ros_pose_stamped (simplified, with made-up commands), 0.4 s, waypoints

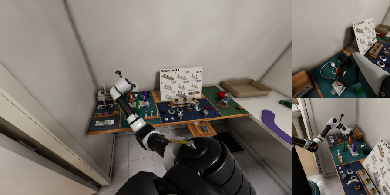R 606 -422 174, 56 -6 -82, -12 -99 0, 9, tips 15 30 124, 15 63 125, 7 45 63, -10 43 56, -22 42 51. Base. Head -44 39. Camera 64 -64 636, 55 -54 -64, -69 -72 1
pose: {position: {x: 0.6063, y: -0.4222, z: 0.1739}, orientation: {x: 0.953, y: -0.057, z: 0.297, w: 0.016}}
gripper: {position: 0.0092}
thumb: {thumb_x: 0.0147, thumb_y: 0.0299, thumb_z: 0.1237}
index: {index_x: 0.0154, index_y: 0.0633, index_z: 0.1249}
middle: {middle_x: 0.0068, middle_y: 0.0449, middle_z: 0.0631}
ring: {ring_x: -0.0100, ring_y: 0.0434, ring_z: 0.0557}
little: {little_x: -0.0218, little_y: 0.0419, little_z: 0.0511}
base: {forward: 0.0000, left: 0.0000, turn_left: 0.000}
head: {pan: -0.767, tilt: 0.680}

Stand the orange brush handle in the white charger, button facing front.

pose: {position: {x: 0.6081, y: -0.4209, z: 0.1535}, orientation: {x: 0.952, y: -0.088, z: 0.293, w: 0.029}}
gripper: {position: 0.0000}
thumb: {thumb_x: 0.0170, thumb_y: 0.0484, thumb_z: 0.1178}
index: {index_x: 0.0181, index_y: 0.0459, index_z: 0.1185}
middle: {middle_x: 0.0068, middle_y: 0.0444, middle_z: 0.0634}
ring: {ring_x: -0.0103, ring_y: 0.0429, ring_z: 0.0558}
little: {little_x: -0.0212, little_y: 0.0410, little_z: 0.0518}
head: {pan: -0.765, tilt: 0.680}
